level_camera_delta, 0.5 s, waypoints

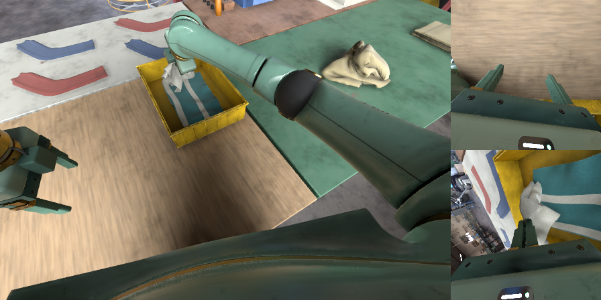R -164 361 552, -36 70 61, 35 71 -61, 4. L -324 337 109, 0 100 0, -28 0 96, 88. Base. Camera 1290, 0 87 49, 100 0 0

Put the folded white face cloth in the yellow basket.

R532553443475500486496 L500500500
